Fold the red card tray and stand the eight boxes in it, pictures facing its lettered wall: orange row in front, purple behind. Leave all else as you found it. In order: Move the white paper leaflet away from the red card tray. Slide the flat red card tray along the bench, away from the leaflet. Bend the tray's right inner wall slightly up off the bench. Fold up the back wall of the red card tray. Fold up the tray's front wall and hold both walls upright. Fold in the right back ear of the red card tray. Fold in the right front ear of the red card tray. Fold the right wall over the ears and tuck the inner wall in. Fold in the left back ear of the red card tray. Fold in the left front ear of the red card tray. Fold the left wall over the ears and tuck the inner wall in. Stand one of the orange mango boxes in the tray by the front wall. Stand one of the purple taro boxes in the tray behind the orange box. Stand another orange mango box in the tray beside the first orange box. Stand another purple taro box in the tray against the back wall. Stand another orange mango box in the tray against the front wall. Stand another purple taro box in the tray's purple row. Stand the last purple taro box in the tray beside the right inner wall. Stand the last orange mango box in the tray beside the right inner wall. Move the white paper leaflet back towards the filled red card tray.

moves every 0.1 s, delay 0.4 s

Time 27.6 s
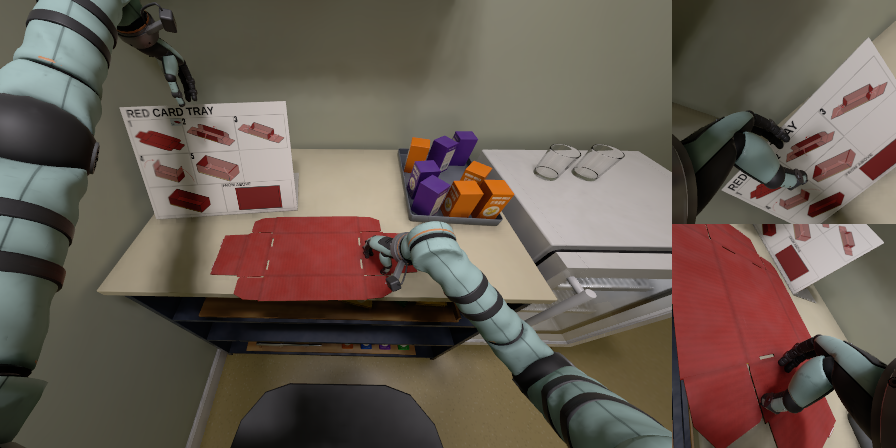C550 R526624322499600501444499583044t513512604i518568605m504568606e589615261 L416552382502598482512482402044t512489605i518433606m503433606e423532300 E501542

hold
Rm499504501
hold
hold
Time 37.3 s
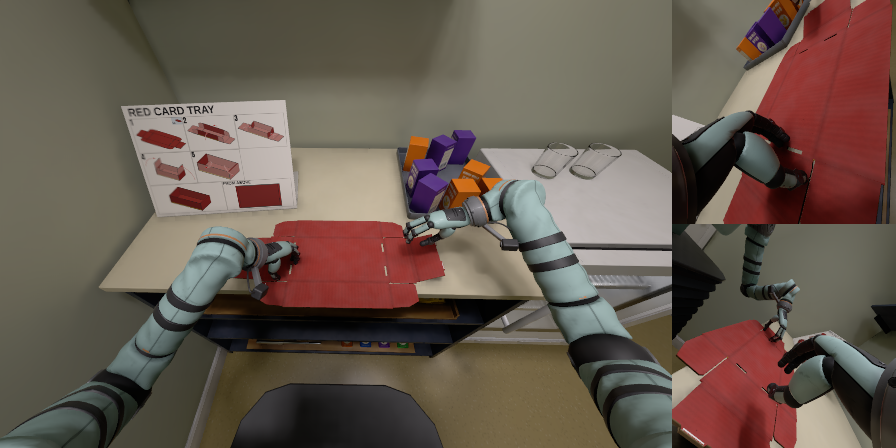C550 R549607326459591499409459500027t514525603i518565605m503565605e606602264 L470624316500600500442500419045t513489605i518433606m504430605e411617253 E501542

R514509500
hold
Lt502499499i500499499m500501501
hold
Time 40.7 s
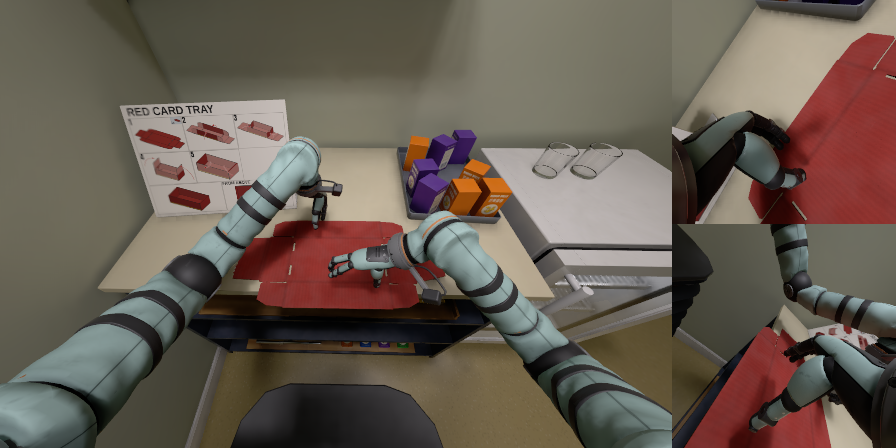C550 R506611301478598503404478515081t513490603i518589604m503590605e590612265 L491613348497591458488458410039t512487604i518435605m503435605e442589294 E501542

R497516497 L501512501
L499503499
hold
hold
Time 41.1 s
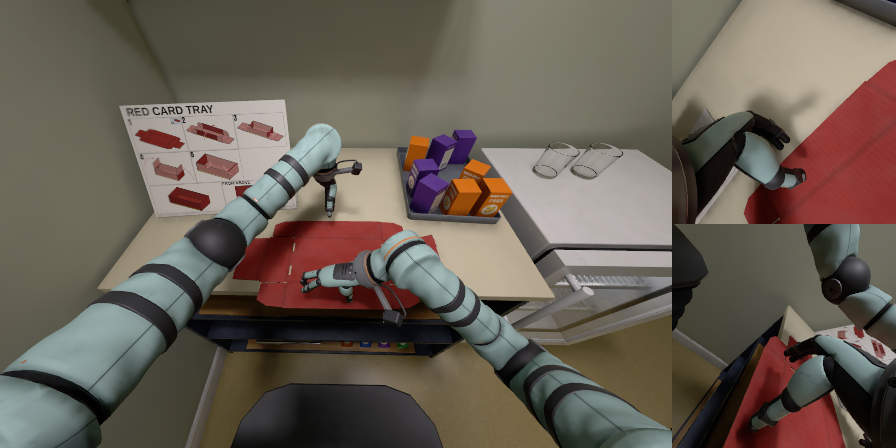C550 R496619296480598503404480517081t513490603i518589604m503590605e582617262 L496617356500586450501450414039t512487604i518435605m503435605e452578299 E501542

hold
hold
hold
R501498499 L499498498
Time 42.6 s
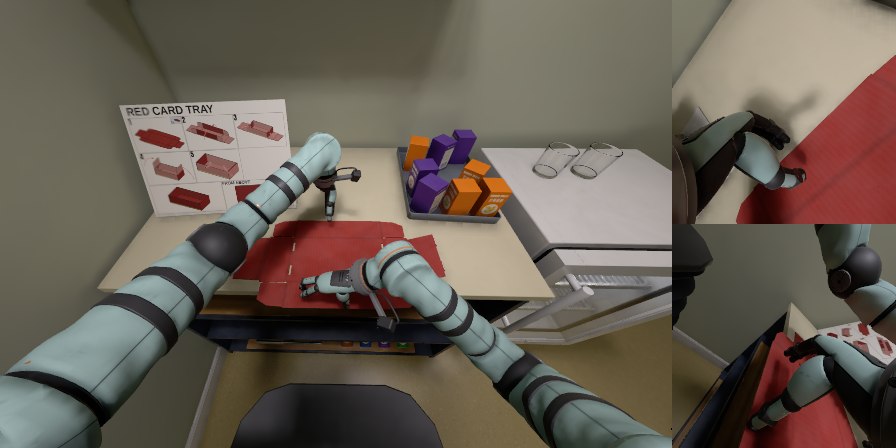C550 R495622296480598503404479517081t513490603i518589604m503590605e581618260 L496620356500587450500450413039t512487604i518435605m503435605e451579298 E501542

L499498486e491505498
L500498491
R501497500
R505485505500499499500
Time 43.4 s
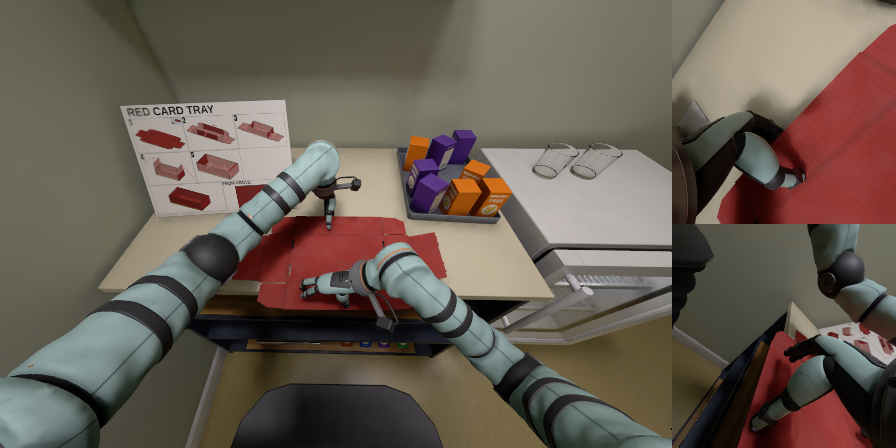C550 R495622297480598503404480517081t513490603i518589604m503590605e581619259 L496621350500587450500450413039t512487604i518434605m503435605e447585296 E501542

R533502536500493493500e513479519
R532504535500493492500e509480517
R528505532499494493500e504483515
R517512520500497496500
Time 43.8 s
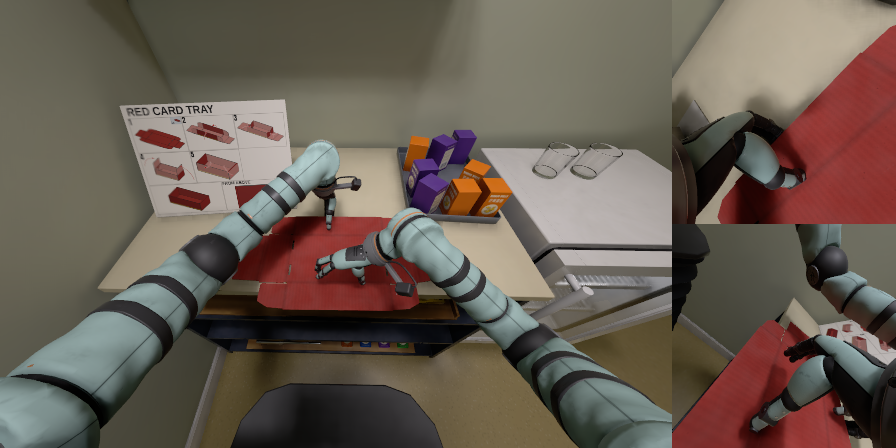C550 R507617310489599501401489509081t512490603i518589604m503590605e588608271 L496621350500587450500450413039t512487604i518434605m503435605e447584296 E501542

R506518506501499498500
R501515500 L499498498
R500511499 L499497498
R499508498m500498501 L499493497502500499500i500503500
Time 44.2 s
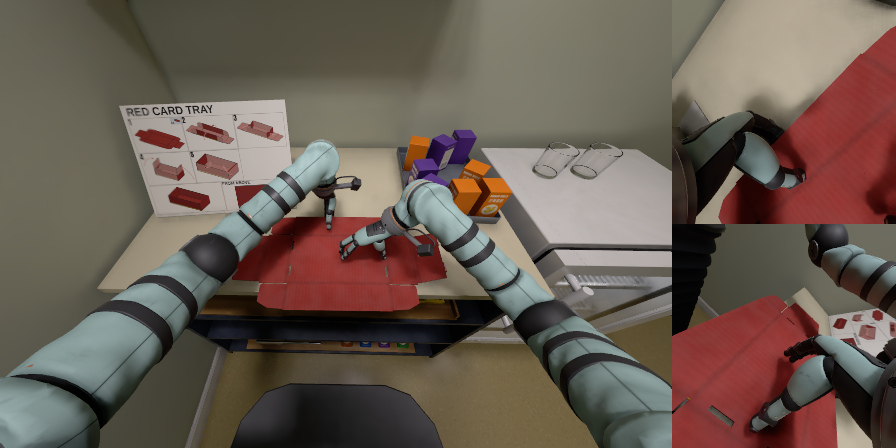C550 R519621324497600500400497500081t512490603i518589604m503590605e590602276 L495621350500587450500450413039t512487604i518434605m503435605e447585296 E501542

R499506498t501500500 L499489496504500499500i500504500e491498501
L500485492508500500500i500505500e486500500
Rm501497501 L500482488511500500500i500506500
L499483484512500500500m501502500
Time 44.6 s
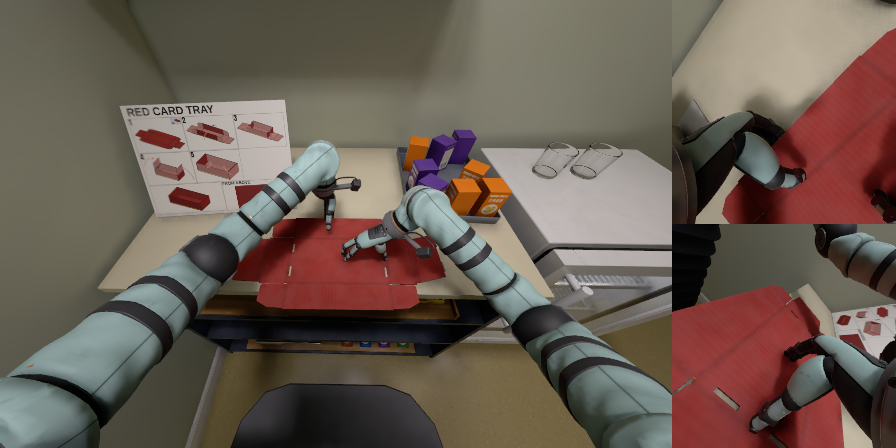C550 R519625325497600501400497500081t512489603i518589604m503591604e590604275 L495620349500587451500451413042t512487604i518432605m503434605e446585296 E501542

L499485481513500500500i500506499m501503499
Rm500496502 L500488478513500500500m500504499
Rt501502501m499496502 L500491476513501500500i500506499
L500496475514501500500m500504499
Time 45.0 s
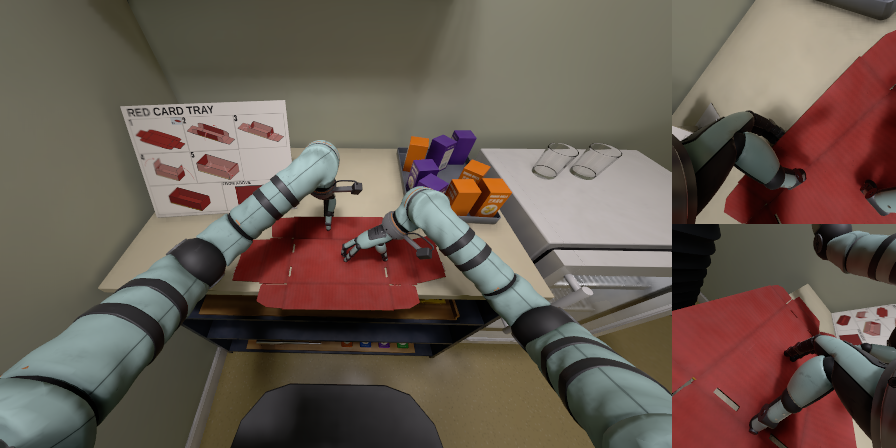C550 R519625325497600501400497500081t512488603i518589604m504591604e590604275 L495615345500593464500464407042t512487604i518433606m503433606e439587295 E501542

L500500476513500500500i500506499m500505499
Rt502502501m498495502 L500504477512500500500i500507499
L500507479511500500500
L500508483508500500500
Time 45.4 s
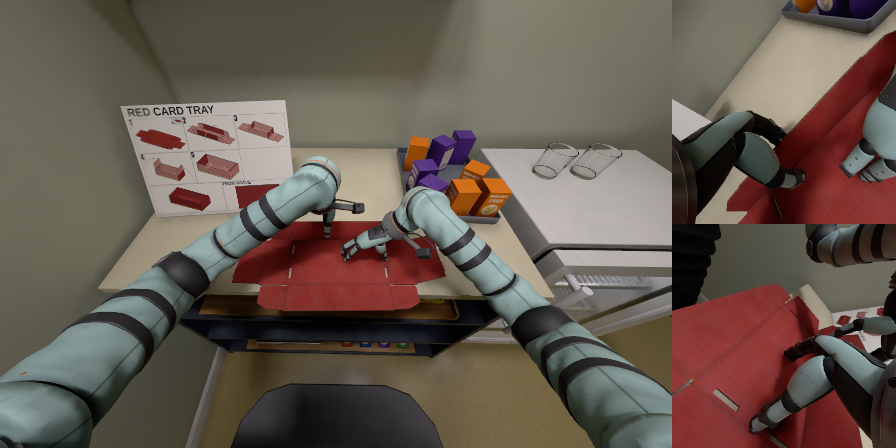C550 R519625325497600501400497500081t512489603i518589604m505591604e590604275 L495612337500598482500482402041t512487604i518433605m503433606e433591292 E501542

Rm498494503 L500507487504500500500m500504499
L500505492502500500500
L500500496
Rm498493502 L500484497i499505500
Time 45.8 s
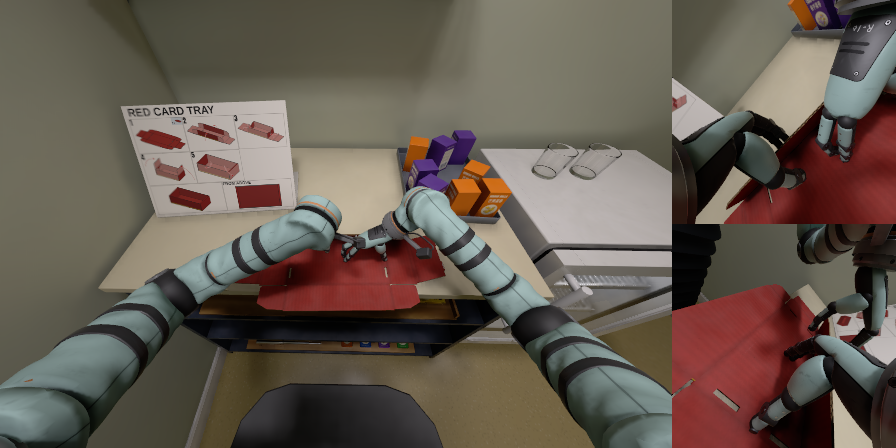C550 R519625325497600501400497500081t512489603i518589604m504591605e590604276 L495615329500600502500502400040t512487604i518435605m503434605e428599286 E501542

L500471494500500500500
L500478479504500500500
Rm498493501 L499491463508500501500i500497500m500499500
L498500456510500501500i501495501m500497501e509530474
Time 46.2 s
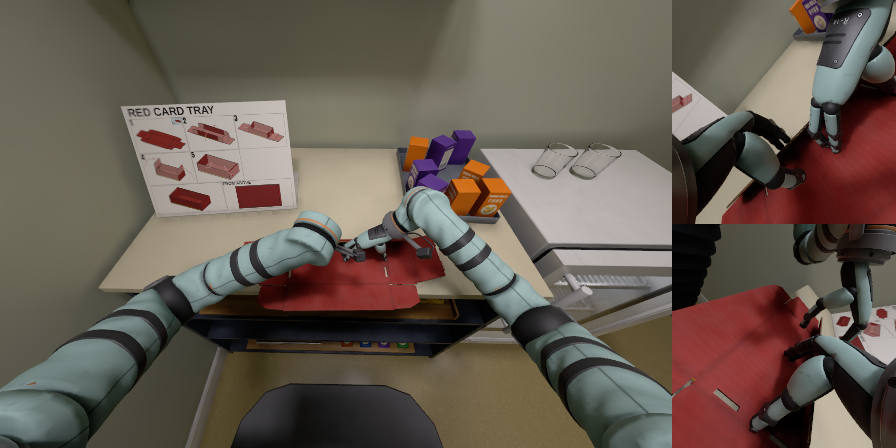C550 R519625325496600501400496500081t512489603i518589604m504591606e590604276 L495615327501600505500505400038t512487604i518436605m503436605e427600285 E501542

Rt503502501m498492501 L499504455511500500500i501496500e518545453
L499508456511500500500e514543447
L498513458512499501500i500499500e498525461
Rm498492502 L499521468514499501500e481507483
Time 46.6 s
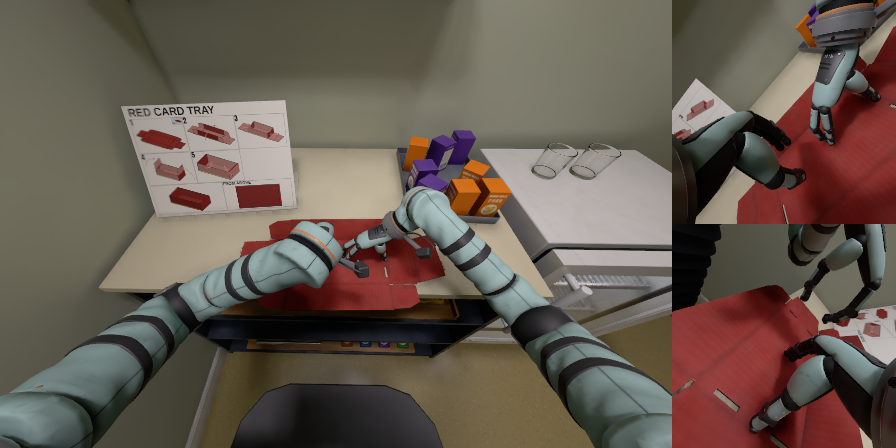C550 R519625325496600501400496500081t512489603i518589604m504591605e590604276 L495607315500599513500513401037t512487604i517438605m503437604e430603283 E501542

R500506500499501498500m498492502 L500526480515500500500e475498497
L500519490510500500500e483497500
Rt503503501m498492502
hold
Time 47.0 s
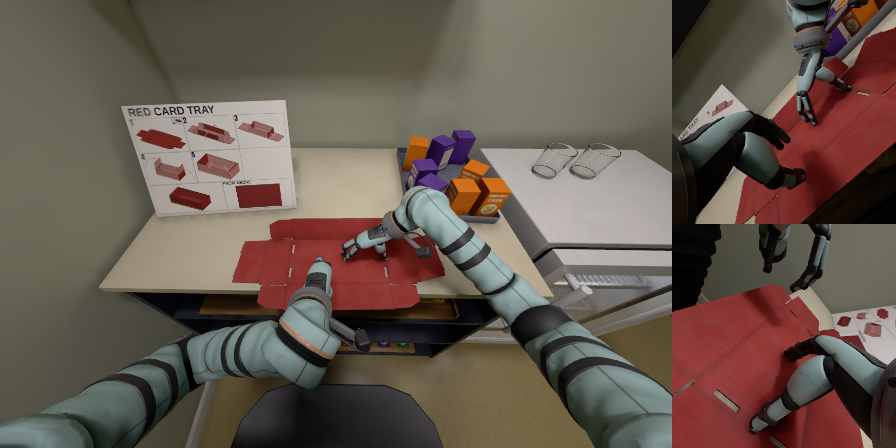C550 R519625325497600501400497499081t512489603i518589604m503591605e589604276 L495613297500594534500534406039t512487604i518435605m503435605e431619264 E501542

L500500500
hold
Rm497491502
L500499501
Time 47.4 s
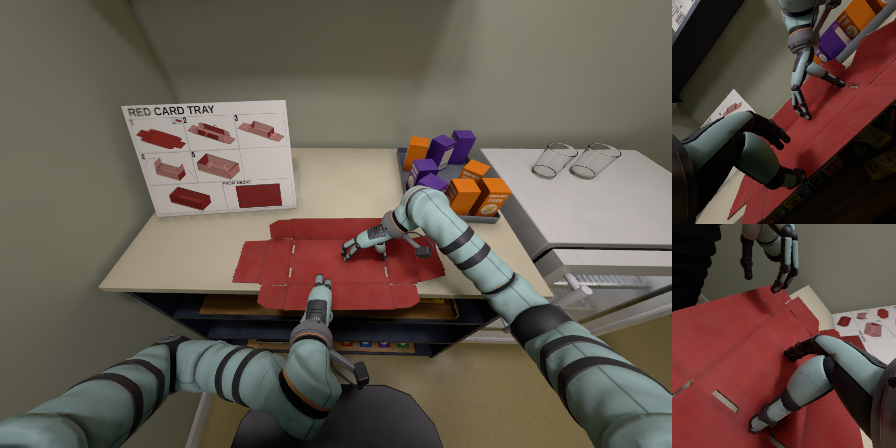C550 R519625325496600500400496499081t513489603i518589604m504590605e589604276 L495618294500590543501543410039t512487604i518435606m503435605e427618264 E501542

Rt503504501 L500500501
L500500501
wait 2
Rm498491503
hold
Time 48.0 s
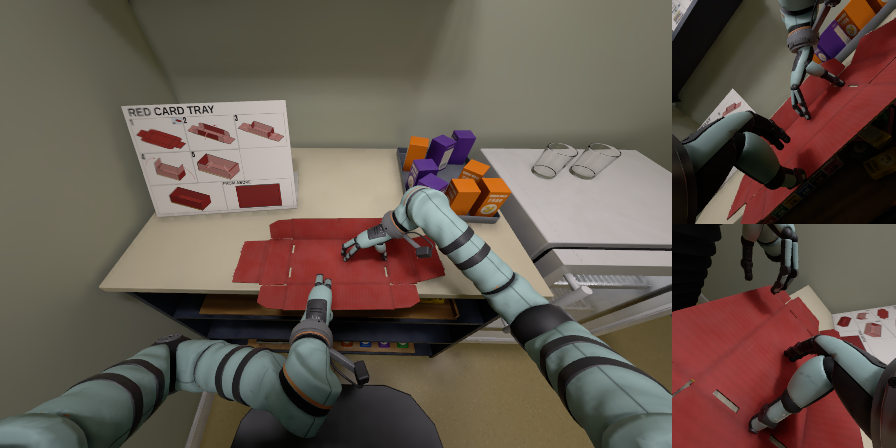C550 R519625325496600500400496499081t513489603i518589604m503590605e589604276 L495618295500591542500542409039t512487604i518435606m503435605e427618264 E501542

Rt503505502m498490503
hold
Rt503506501
Rm497490502
L500500500
L502509498500499500500
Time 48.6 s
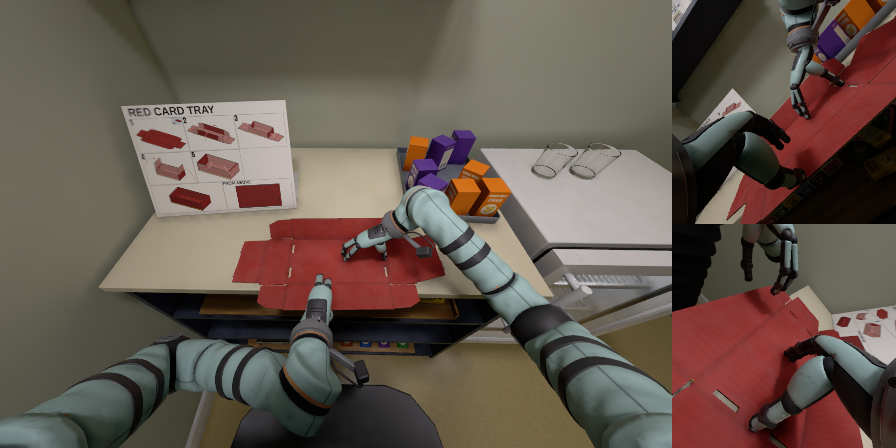C550 R519625325496600500400496499081t513489603i518589604m504590606e589604276 L495618295500591543500543409039t512487604i518435606m503435605e427618264 E501542

Rt502505501m498490501 L503518496500498500500e500506490
L502519499
L501514504
Rt501502500 L500506512
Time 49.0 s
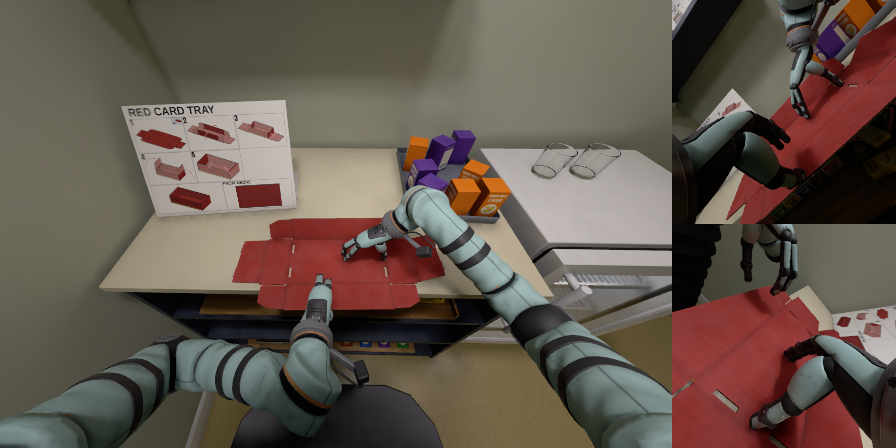C550 R519625325496600500400496499081t514491603i518589604m503590606e589604277 L495619295500591543501543409039t512487604i518435606m503435605e427618264 E501542

L500499517
L500490514
L500482508
Rt500503500 L500479506497500500500t501496501e508501501
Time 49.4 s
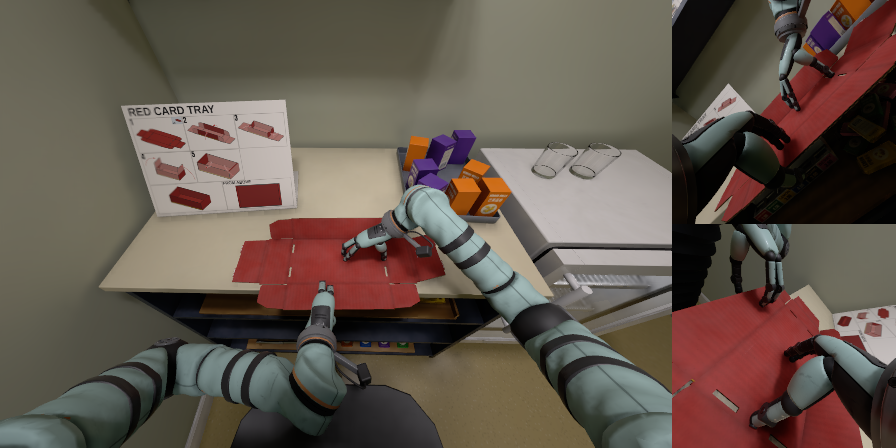C550 R519625325497600500400497499081t514492603i518589604m503589605e589603277 L496626296499590543502543410039t512487604i518435606m503435605e425617264 E501542

Rm500493502 L500479508495499500500t502493501e511502501
Rm501494502 L500480511493499500500t502491500
L500482514491500500500t502489500
L500485518490500500500t503488499
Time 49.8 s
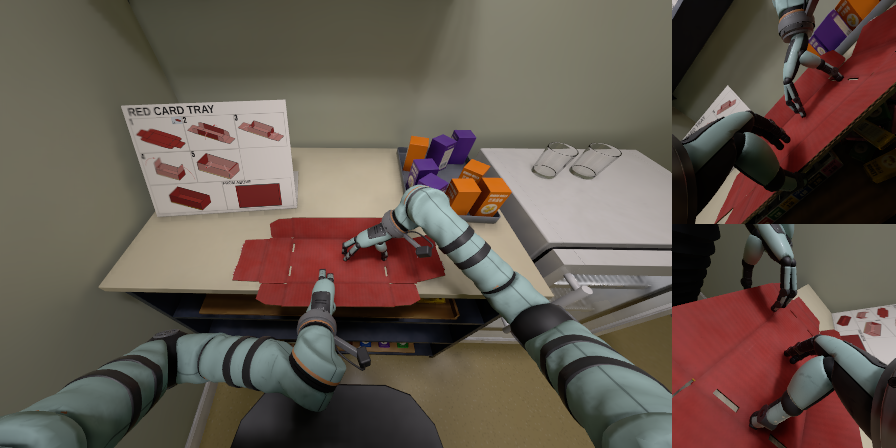C550 R519624325497600501400497500081t514491603i518589604m501588605e590603277 L496622300500591542502542409045t511493604i518435606m503435605e426616266 E501542

Rm502494502 L500488520489500500500t503487499
Rt500502500 L499492522489500500500t503487499e515497507
Rm503495502 L499495523489500500500t503488499e510493513
Rt499502500 L500499522489499499500t503488499e508492513
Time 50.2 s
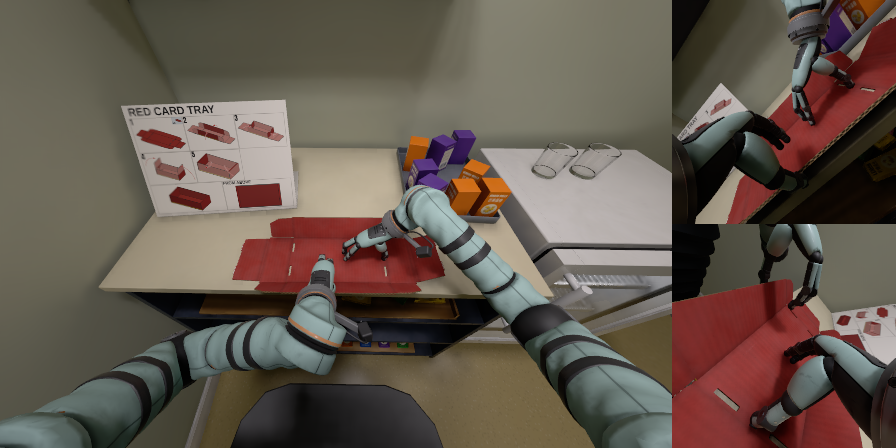C550 R519625325497600501400497500081t514492603i518589604m501588605e590603277 L496615305499595530502530405045t511492605i518435606m503435605e431617266 E501542

L500502520490499499500t502488499
Rm503495502 L499501512493500500500
L500500504
L500504501
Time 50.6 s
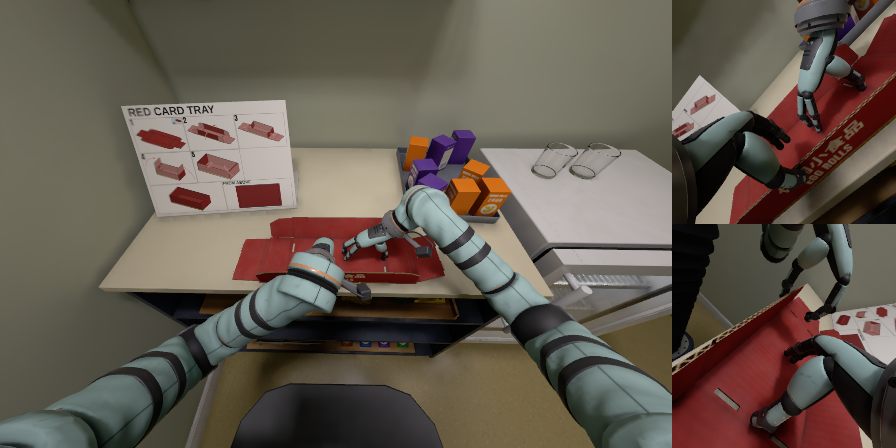C550 R519625325497600501400497501081t514492602i518589604m502589605e589604277 L495613314500599513502513401041t513488605i518435606m503435605e437617269 E501542

L499508501
Rt498502500m504496501 L499507501t502494499
Lt502496499
Lt502498499
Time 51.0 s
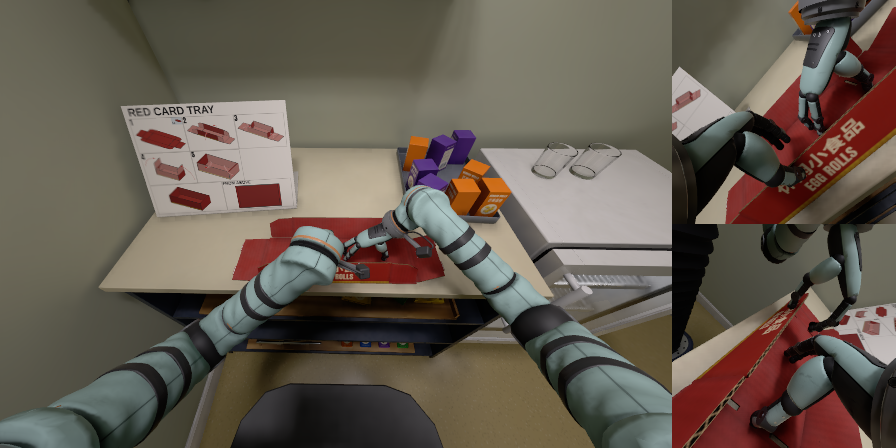C550 R519625325497600501400497501081t514492602i518589604m502589606e589604276 L495614317500600505502505400037t512485605i518435606m503435605e440615271 E501542

Lt501500500
Lt501501500
Rt497502501 Lt501501501
Rm504496502 Lt501501501
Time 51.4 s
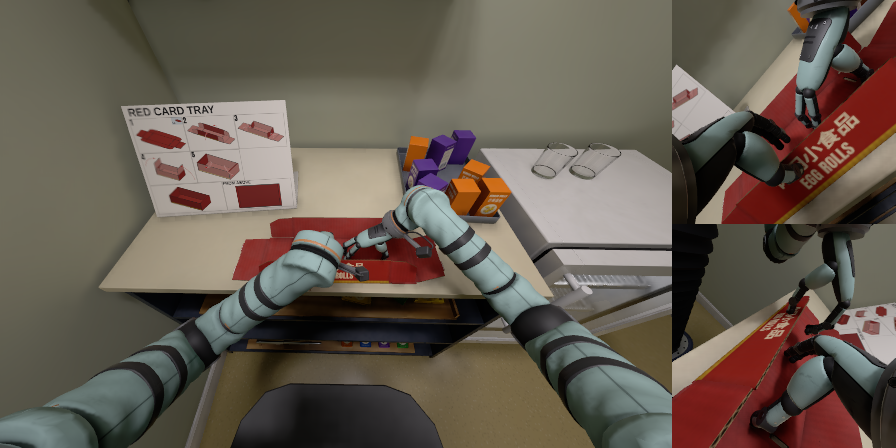C550 R519625325497600501400497501081t514492602i518589604m503589605e590604276 L495616318500600505502505400033t513481604i518435606m503435605e438615271 E501542

Lt501501501
Rt497503500m504497501
Rm503497501 Lt500499500
hold
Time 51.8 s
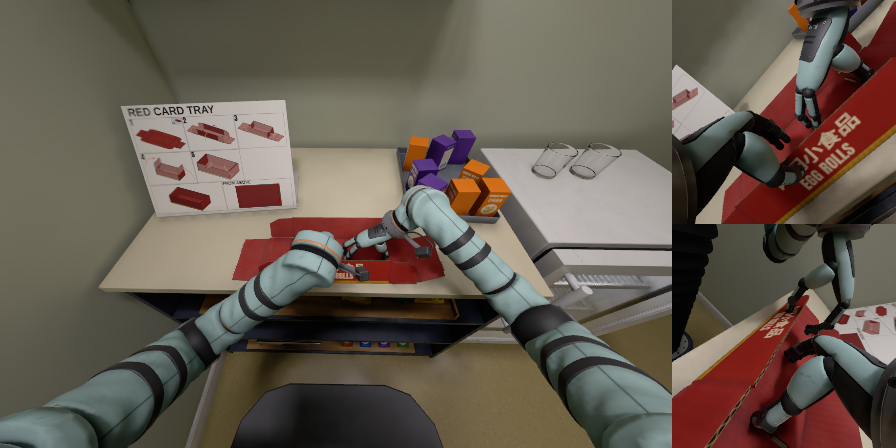C550 R519625325497600501400497501081t514492602i518589604m503589605e590604276 L495616318500600505502505400037t514484604i518435606m503435605e438615271 E501542

hold
Rm501497501
Lt500497500
Rm500497502
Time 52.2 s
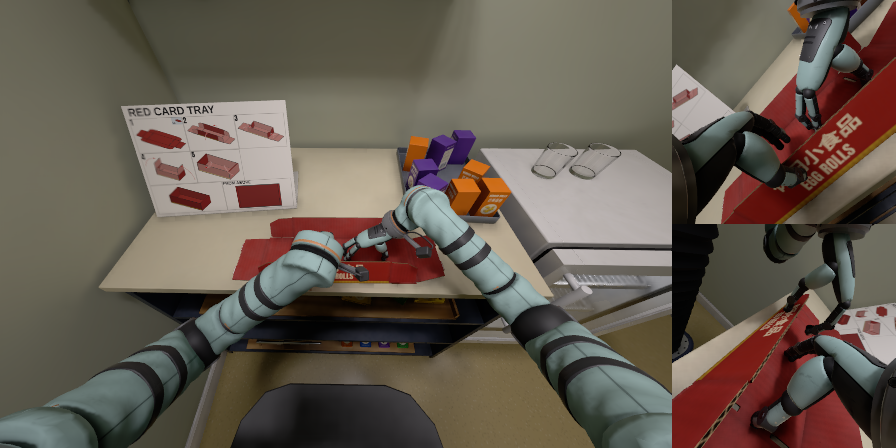C550 R519625325497600501400497501081t513492602i518589604m505589605e589604276 L495616318500600505502505400040t514487605i518435606m503435605e438615271 E501542

hold
Rm500497502 Lt499496499
Rm499497501
Rm499497501 Lt499495499
hold
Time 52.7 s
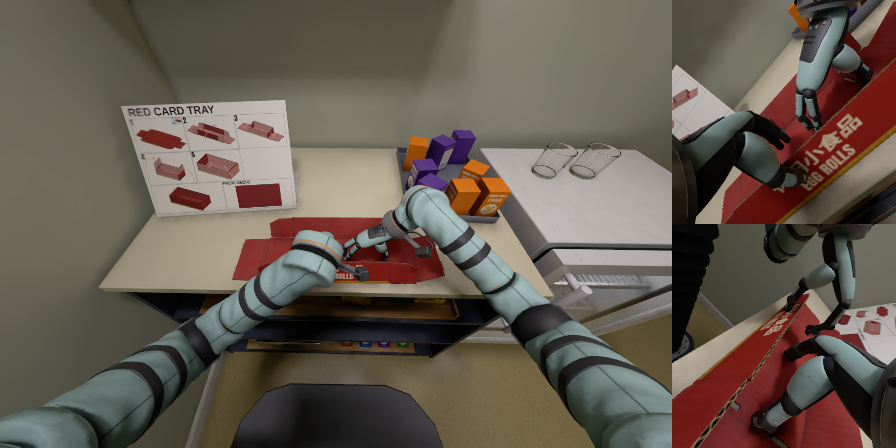C550 R519625325497600501400497501081t513492602i518589604m505589605e589604277 L495616318500600505502505400041t513488605i518435606m503435605e437615271 E501542

Lt500495500
Rm499497501
hold
Lt500494500
Rm498498502
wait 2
Lt500494500
hold
Rt499502500m498498501
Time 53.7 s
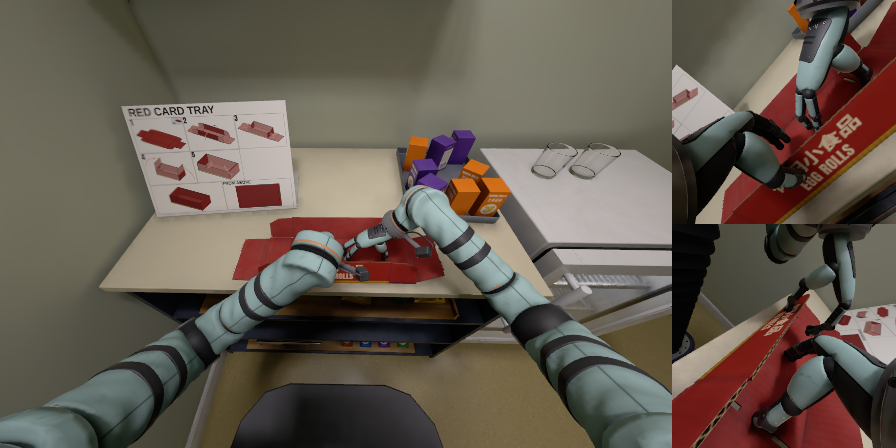C550 R519625325497600501400497500081t513492602i518589604m504590605e589603277 L495616318500600505502505400040t513487605i518435606m503435605e437615272 E501542

Lt500494499
hold
hold
hold
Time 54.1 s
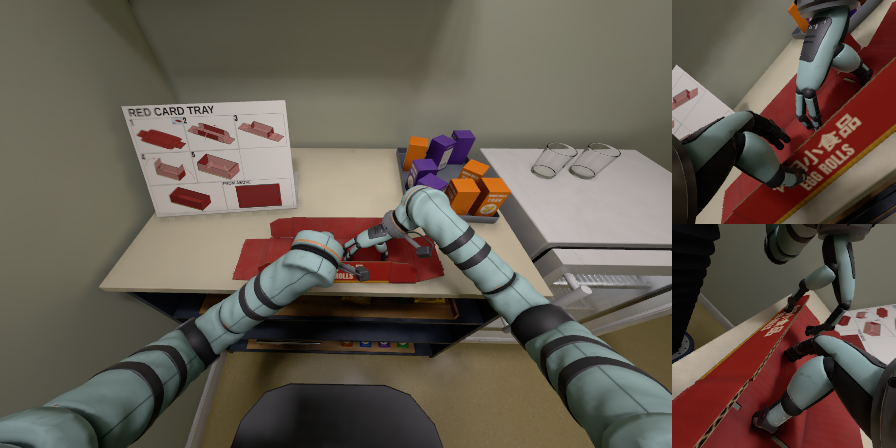C550 R519625325497600501400497500081t513492602i518589604m504590606e589604277 L495616318500600505502505400039t513487605i518435606m503435605e437615272 E501542

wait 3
Rt500502501m498498500
hold
hold
Rm498499501
hold
hold
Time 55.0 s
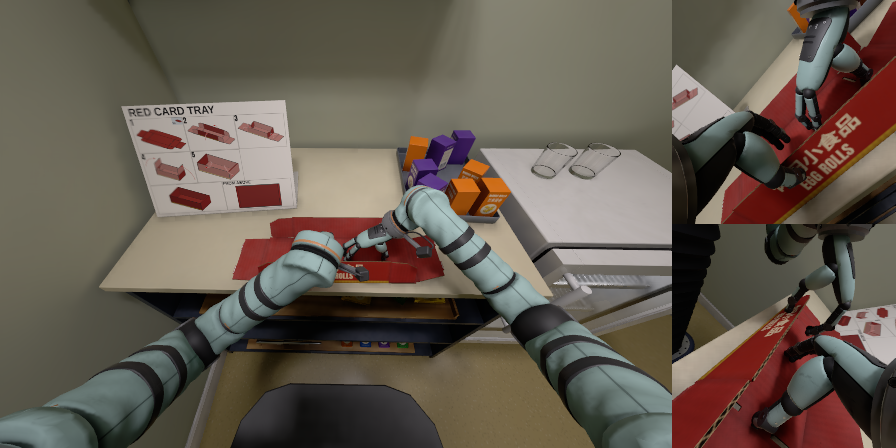C550 R519625325497600500400497500081t513492602i518589604m504589605e589604277 L495616318500600505502505400039t513486604i518435606m503435605e437615272 E501542

Lt500495500
Lt500501500
Rt500502500 Lt500503501i500497500m500499500
Lt499513501i500484498m500490500
Rm498499502 Lt499526497i500471494m500475497
Lt501533489i500464488m500467492
Rm498499502 Lt502527487m500465486
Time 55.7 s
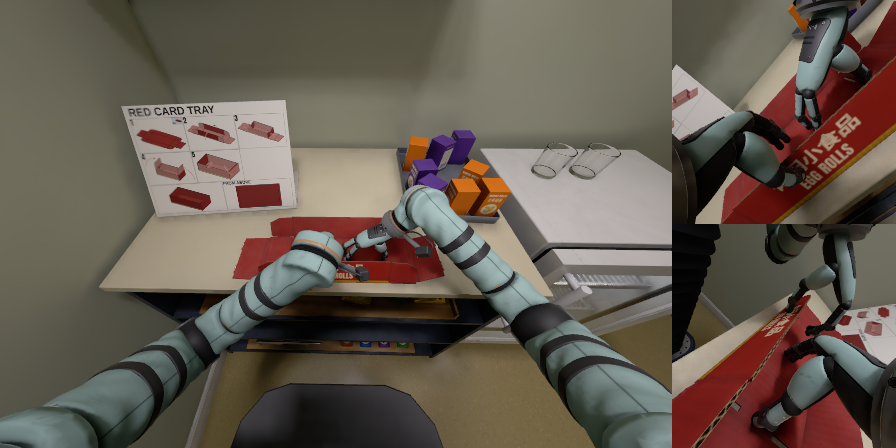C550 R519625325498600500400498500081t513492603i518589604m503589605e589603277 L495616318500600505502505400039t513486604i518435606m503435605e437615272 E501542

Lt501517488i500483489
Lt499508492
Lt499505495m500496497
Lt499503495
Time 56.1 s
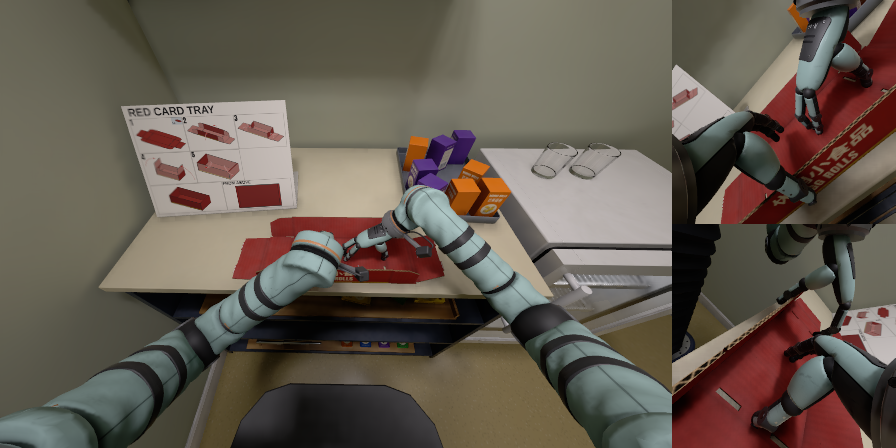C550 R519625325497600500400497500081t513492603i518589604m503590605e589603277 L495616318500600505502505400081t512513602i518407600m503412603e437615271 E501542

Rm498500501
Rt501501500
Rm499500500 Lt501502497
Lt502500500i502505505m500505506
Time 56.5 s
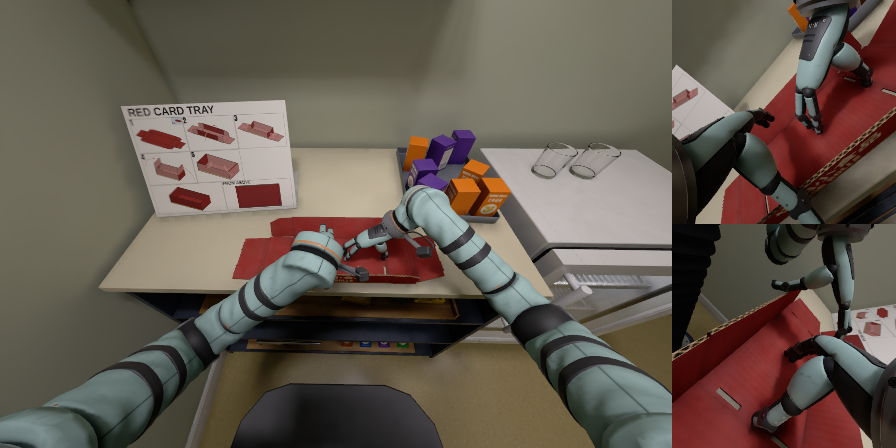C550 R519625325497600500400497500081t513493603i518589604m503589606e589603276 L495616318500600505502505400081t513531588i518390589m503389591e437615271 E501542

Li501505506m501502505
Li500505505m501501503
Li499506505m500496500
Rm498500501 Li500506504m500495499
Li500506504m500495499
Li500506504m500495498
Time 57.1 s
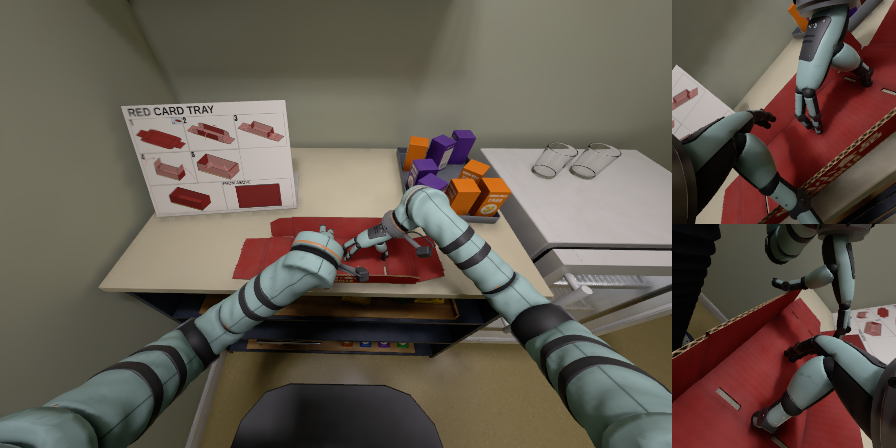C550 R519625325497600500400497500081t513492602i518589604m504590605e589603277 L495616318500600505502505400081t514531588i519394594m504391595e437615271 E501542

Li499506504m500495498
Li499507503m500495498
Li500505502m500496498
Li500503501m500496497
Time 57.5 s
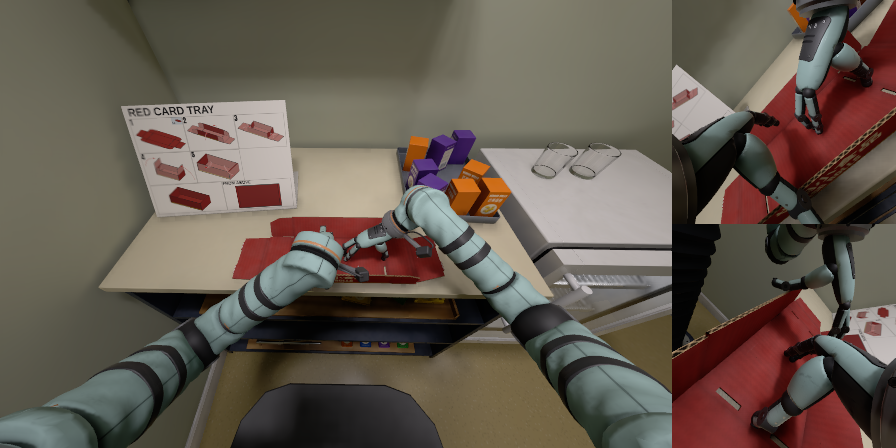C550 R519625325497600500400497500081t513492602i518589604m504590605e589603277 L495616318500600505502505400081t514531588i519400598m504386595e437615271 E501542

Lm500496497
Li500501501m500496498
Li500501501m500497499
Li500500501m500497498
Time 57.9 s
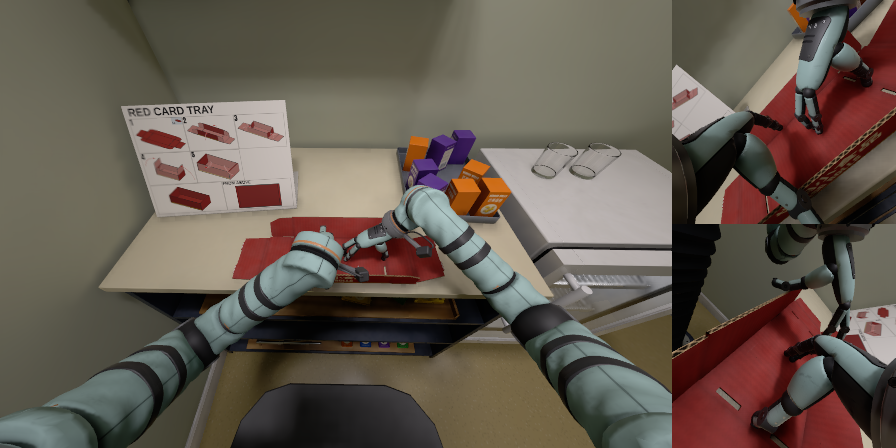C550 R519625325497600500400497500081t513492602i518589604m503590605e589603277 L495616318500600505502505400081t514531588i518408603m504379591e437615271 E501542

Lm500496497
Lm500497497
hold
Lm500500499
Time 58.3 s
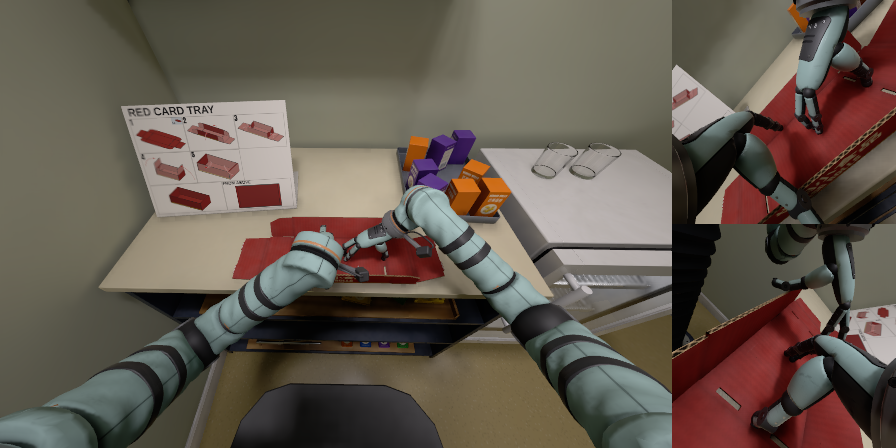C550 R519625325497600500400497500081t513492602i518589604m503590605e589603277 L495616318500600505502505400081t514531588i518409603m504374589e437615271 E501542

Lm500497496
Rm498500502 Lm500496495
hold
hold
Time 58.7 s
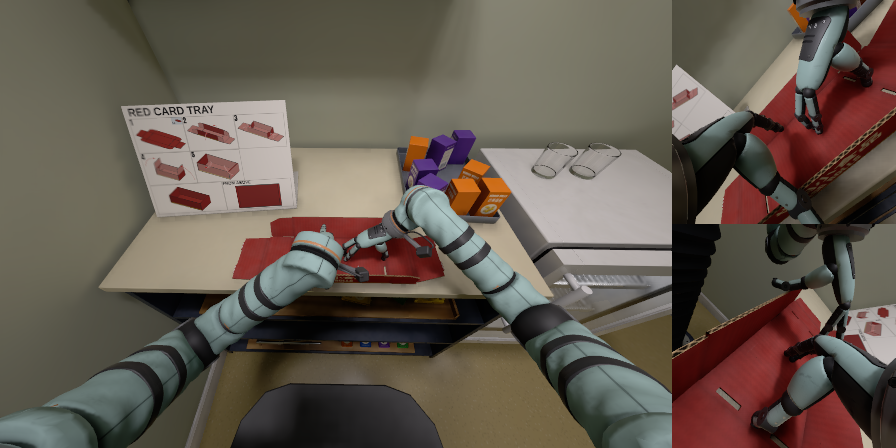C550 R519625325497600500400497500081t513492602i518589604m503590605e589603277 L495616318500600505502505400081t514531588i518410604m504373588e437615271 E501542

hold
hold
hold
Rm498501500
hold
